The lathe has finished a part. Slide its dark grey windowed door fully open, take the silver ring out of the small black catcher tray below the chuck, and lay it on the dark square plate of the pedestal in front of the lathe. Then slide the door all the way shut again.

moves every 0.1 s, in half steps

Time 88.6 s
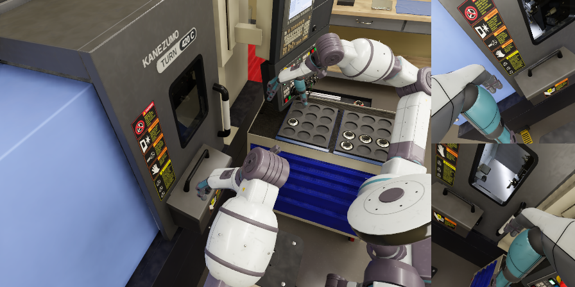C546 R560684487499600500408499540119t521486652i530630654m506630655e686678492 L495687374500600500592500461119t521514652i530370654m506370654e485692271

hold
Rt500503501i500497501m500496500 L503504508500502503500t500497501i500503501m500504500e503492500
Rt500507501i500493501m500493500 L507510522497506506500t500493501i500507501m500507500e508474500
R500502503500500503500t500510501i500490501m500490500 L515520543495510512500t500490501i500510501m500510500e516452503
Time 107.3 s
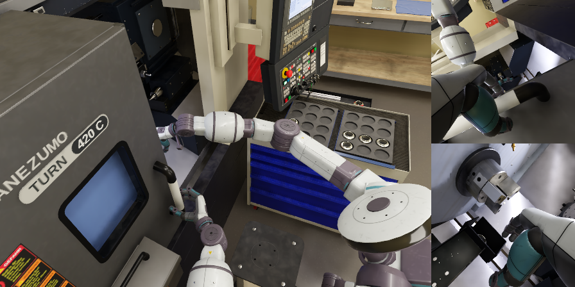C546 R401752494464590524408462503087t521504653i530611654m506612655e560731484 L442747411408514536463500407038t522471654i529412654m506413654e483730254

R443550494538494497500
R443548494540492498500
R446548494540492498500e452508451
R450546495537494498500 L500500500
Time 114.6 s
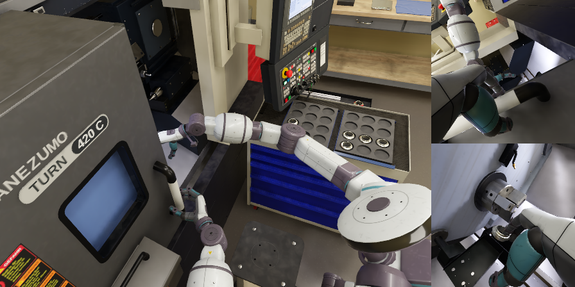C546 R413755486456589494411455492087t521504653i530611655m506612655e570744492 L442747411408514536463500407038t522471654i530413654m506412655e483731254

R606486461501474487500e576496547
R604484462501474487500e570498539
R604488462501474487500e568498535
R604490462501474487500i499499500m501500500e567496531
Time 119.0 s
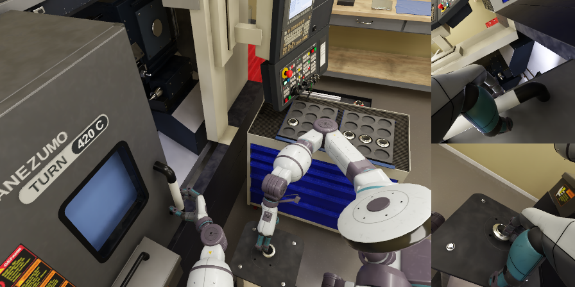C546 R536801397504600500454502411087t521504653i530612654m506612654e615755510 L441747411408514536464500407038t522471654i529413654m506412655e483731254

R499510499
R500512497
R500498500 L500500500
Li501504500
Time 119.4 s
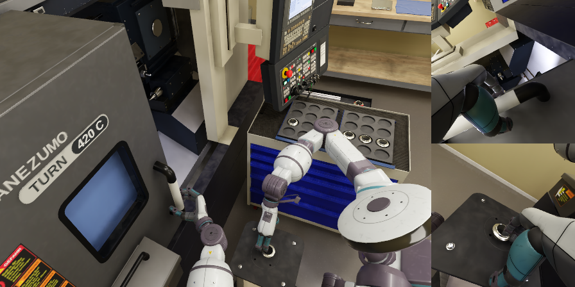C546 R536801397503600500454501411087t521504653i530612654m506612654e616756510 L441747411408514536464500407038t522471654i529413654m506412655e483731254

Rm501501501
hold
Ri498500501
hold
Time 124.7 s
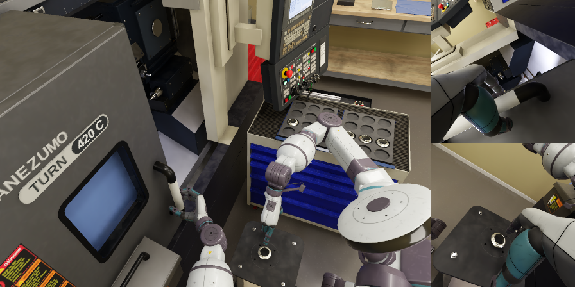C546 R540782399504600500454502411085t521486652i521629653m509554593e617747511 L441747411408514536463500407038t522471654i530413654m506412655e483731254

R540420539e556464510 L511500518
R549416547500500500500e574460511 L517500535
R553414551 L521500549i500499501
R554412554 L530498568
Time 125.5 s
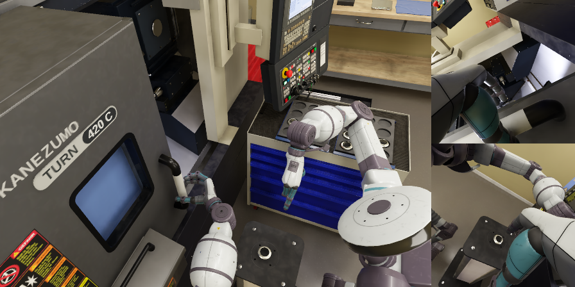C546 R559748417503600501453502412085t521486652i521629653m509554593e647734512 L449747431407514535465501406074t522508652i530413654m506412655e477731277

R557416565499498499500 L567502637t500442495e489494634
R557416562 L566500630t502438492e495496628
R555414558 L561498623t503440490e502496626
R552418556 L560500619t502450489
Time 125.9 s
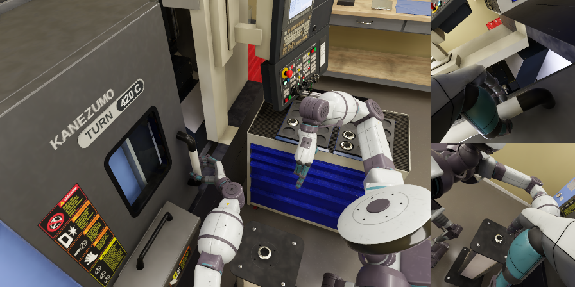C546 R570730429503600500454502411085t521486652i521629653m509554593e659731511 L459747454408514535464500407041t520474653i530413654m506412655e476731301

R548424552 L562498616
R539444541 L563498612e518500617
R527462527 L563498609t503482493e524496614
R513482512 L563498606t503487495e530500613
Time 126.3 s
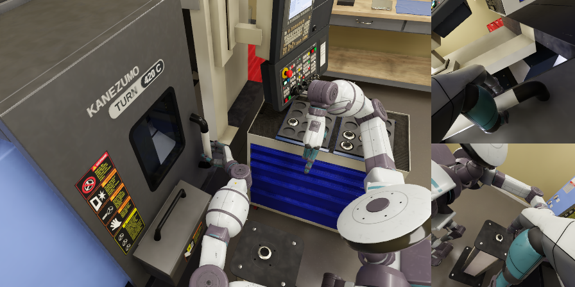C546 R578717438503600500454502411085t521486652i521629653m509554593e663729510 L469747479408514535464500407021t521455650i530413654m506412655e479731324

R506494505499500499500 L564498604t502491497e535500613
R503500503 L563498606t502492497e539500609
L563498609t502491497e545500608
L563500612t502489497e552500609
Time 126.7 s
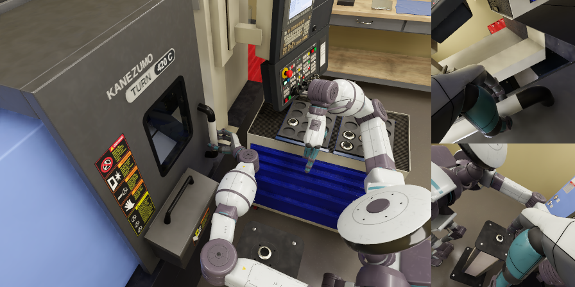C546 R579716437504600500454502411085t521486652i521629653m509554593e662729510 L479747499408514535464500407038t522472653i530413654m506412655e486731345

L562500613e556502605
L561500612e562502605
L558502606e561504593
L553502597t501473495e559504584
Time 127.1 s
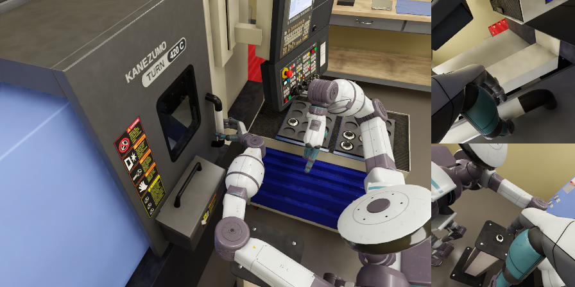C546 R579716437504600500454502411085t521486652i521629653m509554593e662729510 L487747518407514535464500407044t522477654i530413654m506412655e497731364

L546502583t500472495e554504571
L538500562t501473495
L532500548
L527500538t501482495
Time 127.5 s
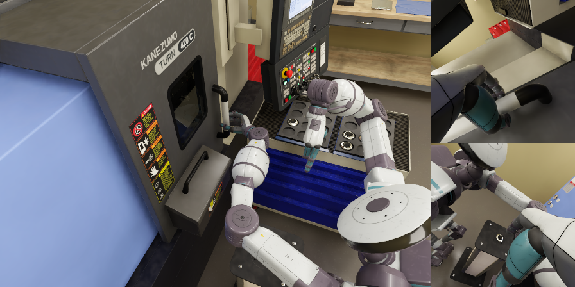C546 R579717438504600500454502411085t521486652i521629653m509554593e662729510 L492747530408514536464500407028t521462652i530413654m506412655e506732376

L527500533t501488496
L525500529t501492497
L525500529t501490497
Lt501487497
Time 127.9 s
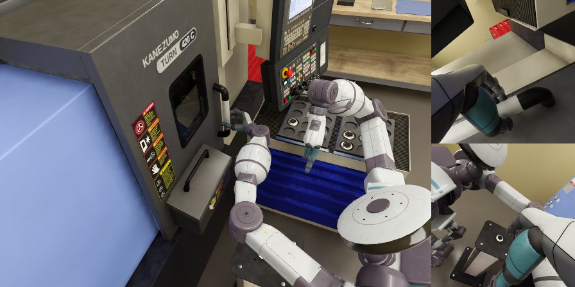C546 R579716437504600500454502411085t521486652i521629653m509554593e662729510 L494747534408514536464500407040t522474653i530413654m506412655e510733380

hold
L516500512
Lt501479496
Lt501478496
hold
R503502506 Lt500477495
R505502507 Lt500476495
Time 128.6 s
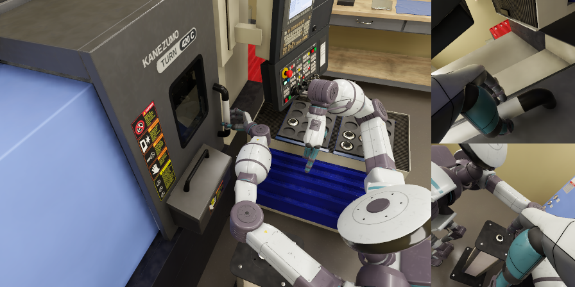C546 R579717438504600500454502411085t521486652i521629653m509554593e663729510 L494747534408514536464500407042t522476654i530413654m506412655e510733380

Lt500475495
Lt500474494
R502500504
Lt500473494
hold
Lt500473494
Lt500474494i500498500m500498500
L513500506t500478494i500494500m500495500
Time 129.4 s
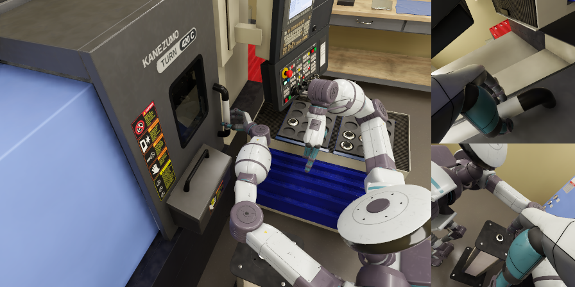C546 R579717438504600500454502411085t521486652i521629653m509554593e663729510 L494747534408514536464500407041t522474653i530413654m506412655e510733380

L510500498t499482495i500491500m500492500e497490497
L507500490t499488496i500490500m500490500
L508500485t499497498i500490500m500489500
L518496484t499506500i500489500m500489500
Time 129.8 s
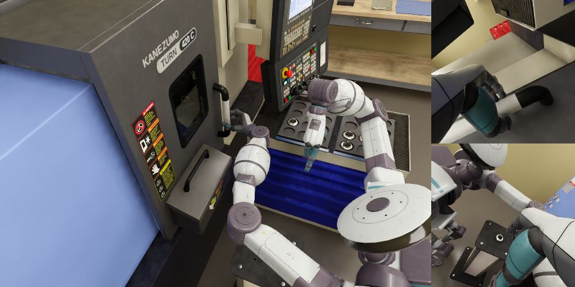C546 R579717439504600500454502411085t521486652i521629653m509554593e663729510 L494747532408514537463500407047t520468651i530401654m506401655e507732378

L528492485t500515502i500489500m500489500
L546486479t501519502i500491500m500491500
L564480471t501520501e497480494
L576474467t501514500e498478496
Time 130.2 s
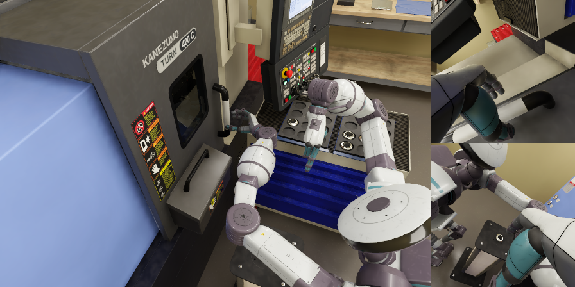C546 R579717439504600500454501411085t521486652i521629653m509554593e663729510 L503745527408514537463500407077t521487653i530389655m506389655e506730376

L579472466e503476500
L562478473
L543484482
L521494492t500501500
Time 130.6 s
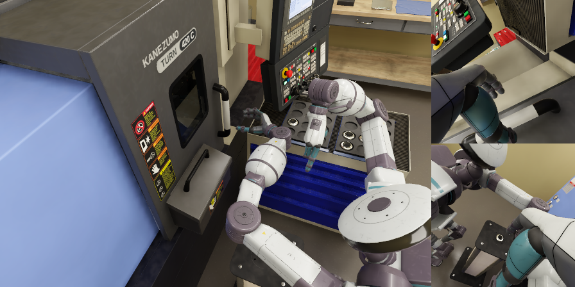C546 R579717438504600500454501411085t521486652i521629653m509554593e663729510 L516740522408514537463500407086t521495653i530389655m506389655e507726376

hold
hold
hold
hold
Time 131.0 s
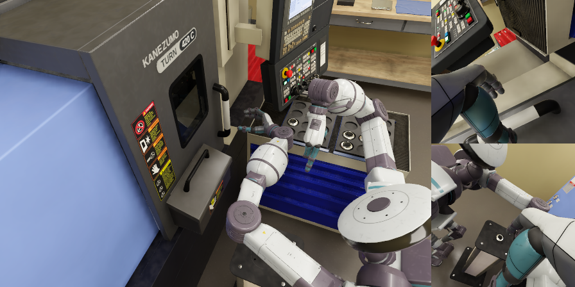C546 R579717439504600500454502411085t521486652i521629653m509554593e663729510 L517740522408514536463500407087t521496653i530389655m506389655e507726376

hold
hold
hold
hold
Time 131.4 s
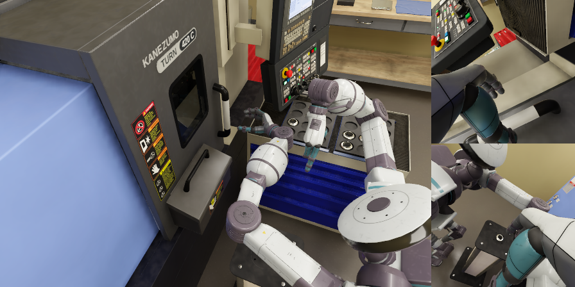C546 R579717439504600500454502411085t521486652i521629653m509554593e663729510 L517740522408514536463500407087t521496653i530389655m506389655e507726376

hold
hold
hold
hold
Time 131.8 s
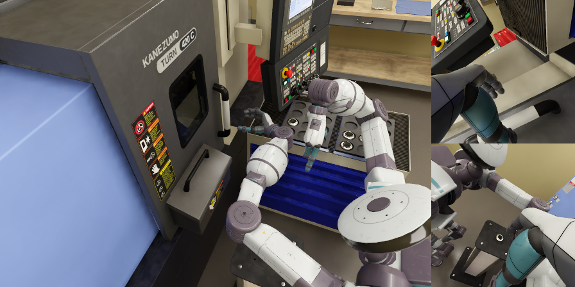C546 R579717439504600500454502411085t521486652i521629653m509554593e663729510 L517740522408514536463500407087t521496653i530389655m506389655e507726376

done
